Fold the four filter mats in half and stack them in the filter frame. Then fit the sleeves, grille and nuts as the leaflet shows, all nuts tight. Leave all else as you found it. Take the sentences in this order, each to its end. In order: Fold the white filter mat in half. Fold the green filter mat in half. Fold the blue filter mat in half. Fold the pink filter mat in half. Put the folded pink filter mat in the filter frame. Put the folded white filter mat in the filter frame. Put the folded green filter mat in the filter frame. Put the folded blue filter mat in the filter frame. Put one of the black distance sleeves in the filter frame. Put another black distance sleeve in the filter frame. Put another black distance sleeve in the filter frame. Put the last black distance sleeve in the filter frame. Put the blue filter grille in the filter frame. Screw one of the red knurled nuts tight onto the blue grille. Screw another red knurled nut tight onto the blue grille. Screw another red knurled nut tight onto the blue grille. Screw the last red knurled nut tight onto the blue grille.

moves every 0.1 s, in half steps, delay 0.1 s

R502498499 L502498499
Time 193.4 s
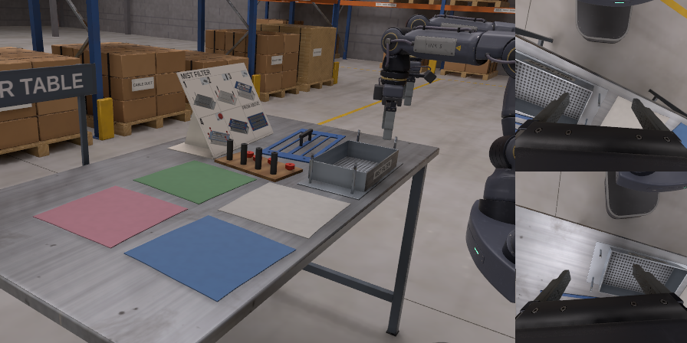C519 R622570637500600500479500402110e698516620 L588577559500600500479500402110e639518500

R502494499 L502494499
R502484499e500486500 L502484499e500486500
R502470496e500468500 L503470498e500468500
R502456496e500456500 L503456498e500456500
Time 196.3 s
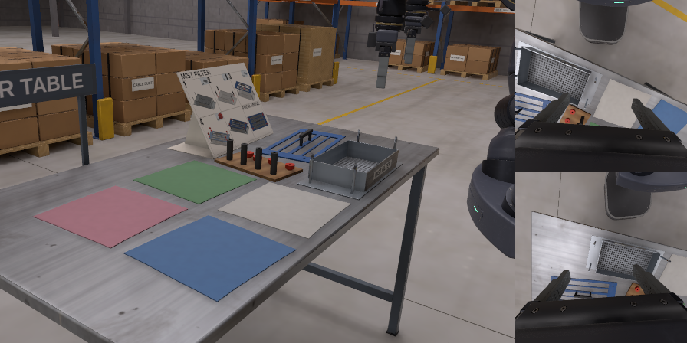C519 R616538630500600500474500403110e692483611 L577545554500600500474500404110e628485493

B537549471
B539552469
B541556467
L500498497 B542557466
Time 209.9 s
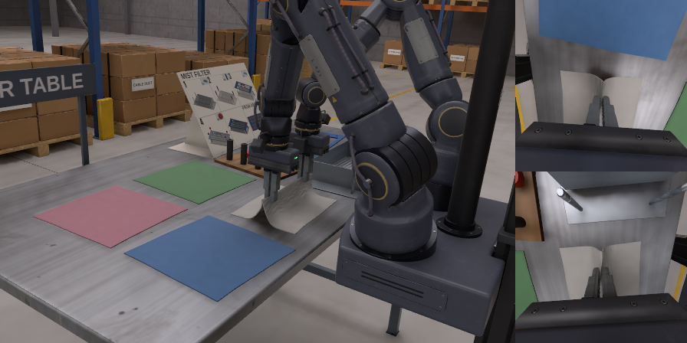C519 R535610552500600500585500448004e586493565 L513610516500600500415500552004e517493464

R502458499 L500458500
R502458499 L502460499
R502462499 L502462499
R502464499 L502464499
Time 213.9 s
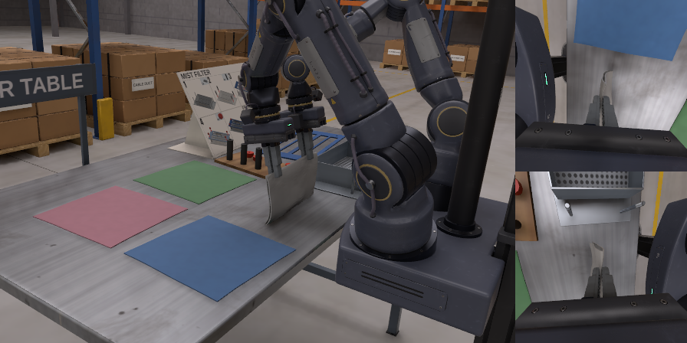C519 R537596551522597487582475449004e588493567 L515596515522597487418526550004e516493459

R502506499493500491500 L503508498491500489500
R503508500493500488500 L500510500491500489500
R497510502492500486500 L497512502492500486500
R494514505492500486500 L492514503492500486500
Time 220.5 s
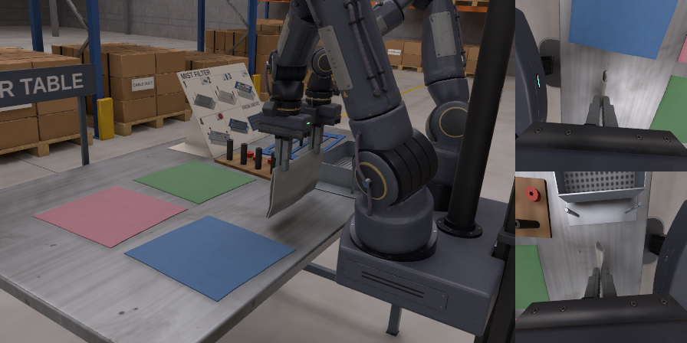C519 R540590549501600500585499448004e603486561 L518590513501600499415501552004e526486450

hold
hold
hold
hold
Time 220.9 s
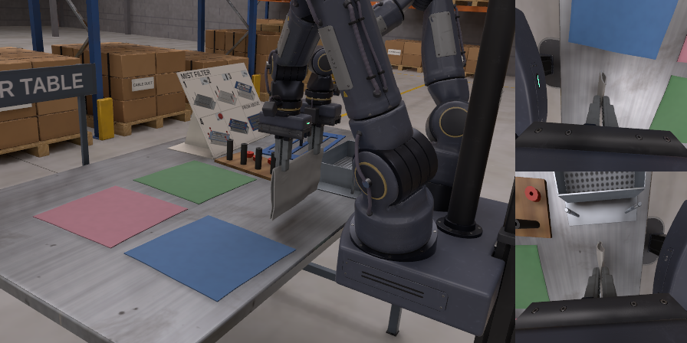C519 R540590549501600500585499448004e603486561 L518590513501600499415501552004e526486450

hold
hold
hold
hold
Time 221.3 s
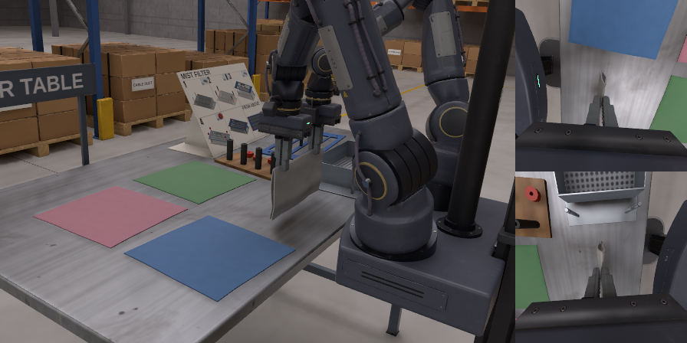C519 R540590549501600500585499448004e603486561 L518590513501600499415501552004e526486450

hold
hold
hold
hold
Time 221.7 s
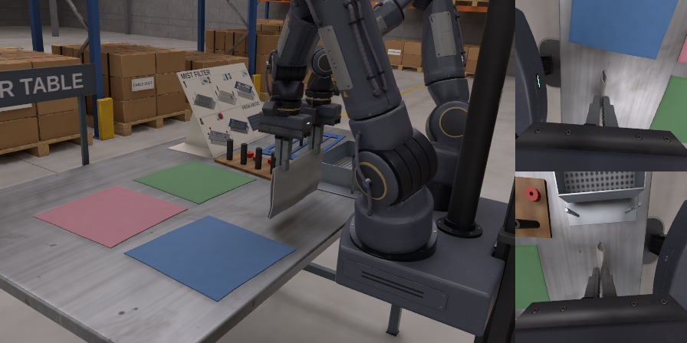C519 R540590550501600500585499448004e603486561 L518590513501600499415501552004e526486450

hold
hold
hold
hold
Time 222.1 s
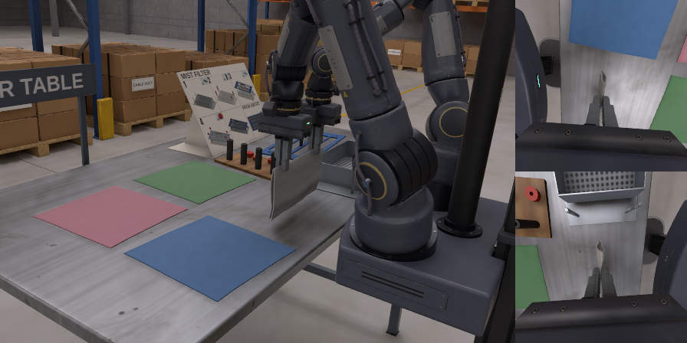C519 R540590549501600500585499448004e603486561 L518590513501600499415501552004e526486450

hold
hold
R500504500 L500506500
R496512501500500500500 L497512502500500500500
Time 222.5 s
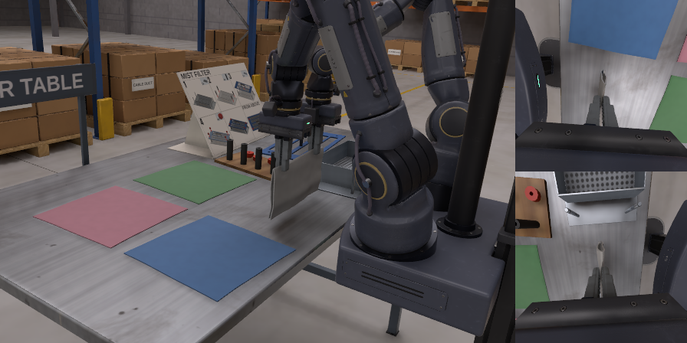C519 R540590550501600500585499448004e603486561 L518590513501600499415501552004e526486450

R492516503499500498500 L492516503499500498500
R489516506498500497500 L489516506498500497500
R488516507496500495500 L488516507499500496500
R486514508496500495500 L486516508499498496500
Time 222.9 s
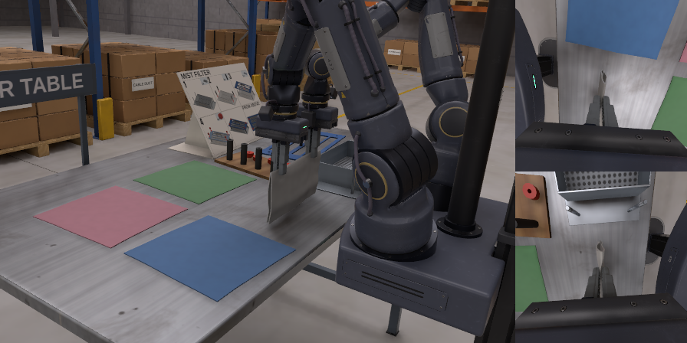C519 R539593550502600499585497448004e599487563 L517593514502600498415503552004e524487453

R482514509495500494500 L482514509497500492500
R480514510495500494500 L480514510494500492500
R480514513495500491500 L479514512494500492500
R480512513495500491500 L480514513495500491500
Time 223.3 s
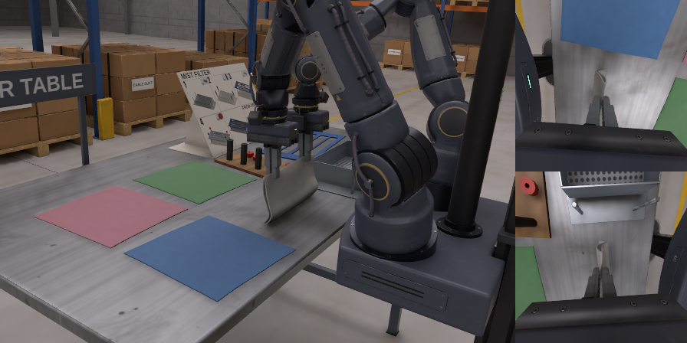C519 R535597553507600495585491448004e592491565 L513597516507600496415509552004e519491458

R479514512494500489500 L480514513494500489500
R479514512494500489500 L477514513494500489500
R478514515493500488500 L477514513494500489500
R478516515493500488500 L477516513493500488500
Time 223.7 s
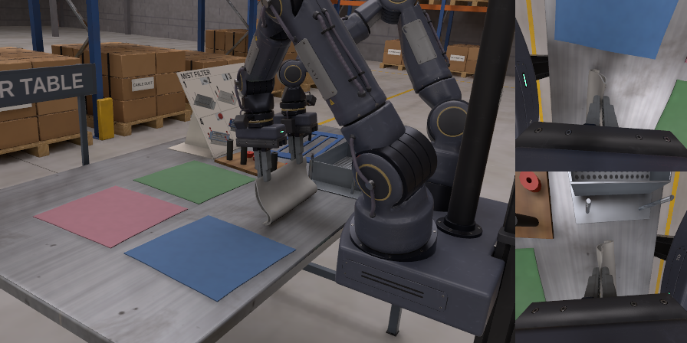C519 R530600555515599491584483449004e584495568 L508600519515599491416517551004e514495463

R479518512493500488500 L480518513491500489500
R479520512493500488500 L479520512491500489500
R481520512493500488500 L480520510493500488500
R481522512491500489500 L480520510493500488500
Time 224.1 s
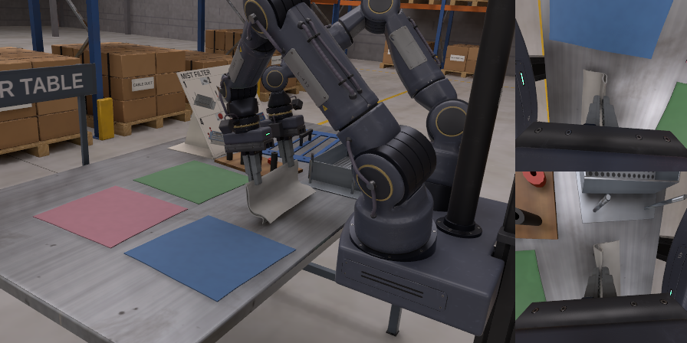C519 R525604558523596486582473450004e576502571 L503604522522596486418526550004e508502469

R481522512493500491500 L481522512493500488500
R483522511494500489500 L483522511494500489500
R482520509494500489500 L483522511494500489500
R483520508494500489500 L485522510494500489500
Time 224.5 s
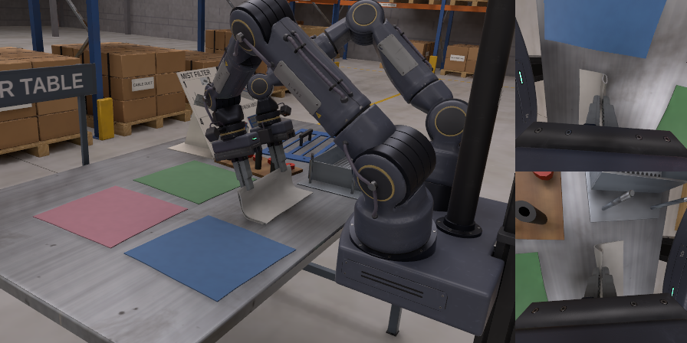C519 R521609561531593481580464452004e568510573 L499609525531593481420536549004e502510474

R485522510495500491500 L485522510493500491500
R485522510495500491500 L483520508494500492500
R486520508495500494500 L486518508497500492500
R488518507495500494500 L488520507497500492500
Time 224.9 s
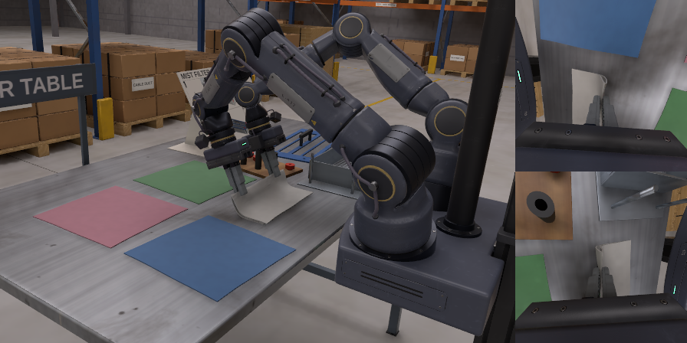C519 R517613563537590477577456453004e562518574 L495613527537590477423544547004e499517480

R489516506496500495500 L489518506496500495500
R489514506498500494500 L489514506496500495500
R489514506498500494500 L489512506
R492510506 L494512505498500497500
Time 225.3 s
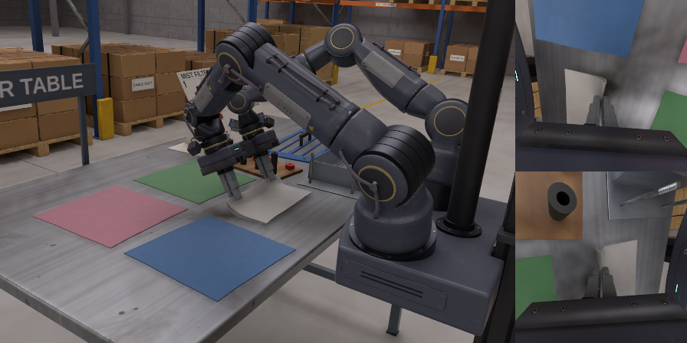C519 R514617565541588475575452454004e558525575 L492617529541588475425548546004e496524483

R497506502 L497506502
hold
hold
hold
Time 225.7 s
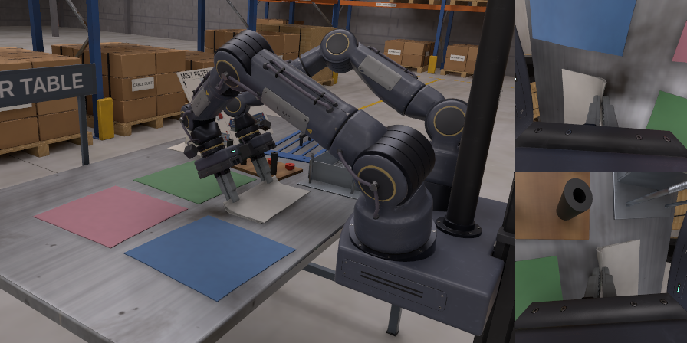C519 R513619566542587474574451455004e556527575 L491619530542587474426550545004e496527484

R502498499500500500520 L502498499500500500520
hold
hold
hold
hold
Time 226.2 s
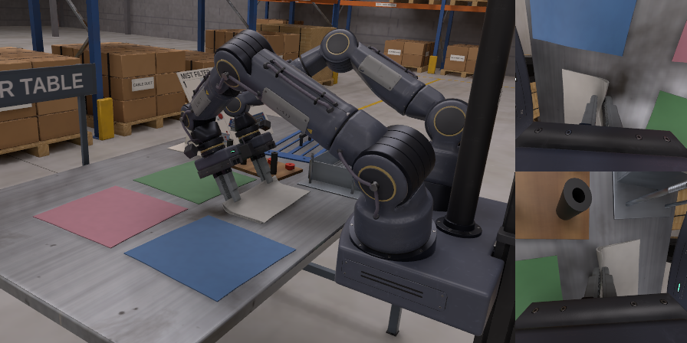C519 R513619566542587474574451455004e556527575 L491619530542587474426549545020e496526484

L502500499
hold
hold
hold
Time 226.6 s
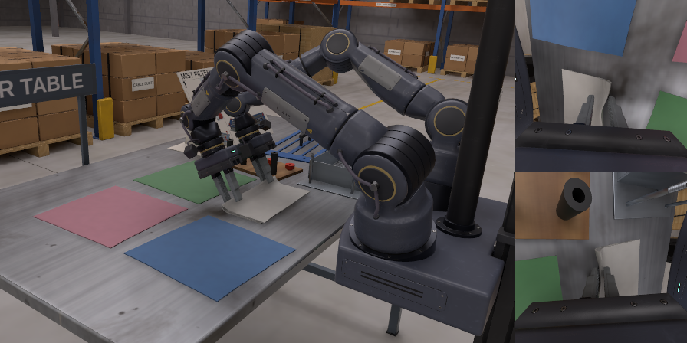C519 R513619566542587474574451455016e556527575 L491619530542587474426550545024e496527485

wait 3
L502498499
R500496500 L500496500
R498494501 L498492501
R497488502 L497486502
R492482503 L492482503
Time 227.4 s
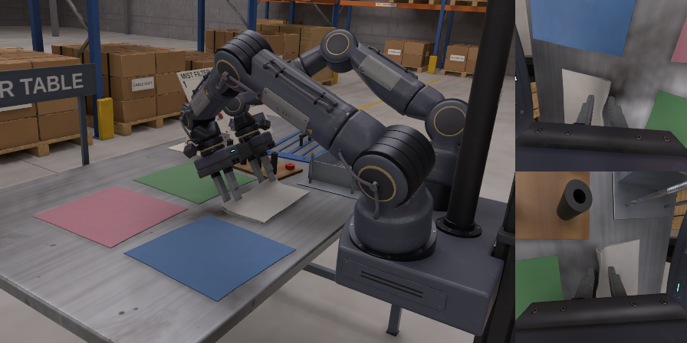C519 R513618566542587474574451455024e556527575 L491618530542587474426550545024e496527485

R491476505 L491478505
R489472506 L489474506
R488472507 L491470507
R491474507 L491472507
